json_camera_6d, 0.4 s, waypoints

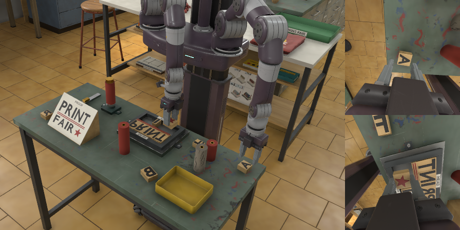R -8 19 1482, -7 79 61, -64 43 -63, 41. L 294 163 1343, -5 82 56, -73 -42 54, 49. Base. Camera 937, 5 -83 -56
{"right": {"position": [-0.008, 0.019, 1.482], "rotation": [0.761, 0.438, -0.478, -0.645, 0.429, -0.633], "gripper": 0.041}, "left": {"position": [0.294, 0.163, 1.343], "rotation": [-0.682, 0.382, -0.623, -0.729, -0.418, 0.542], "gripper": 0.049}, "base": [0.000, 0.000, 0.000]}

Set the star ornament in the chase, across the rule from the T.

{"right": {"position": [-0.004, 0.023, 1.483], "rotation": [0.807, 0.375, -0.457, -0.588, 0.434, -0.683], "gripper": 0.031}, "left": {"position": [0.294, 0.163, 1.343], "rotation": [-0.682, 0.382, -0.624, -0.730, -0.413, 0.545], "gripper": 0.049}, "base": [0.000, 0.000, 0.000]}
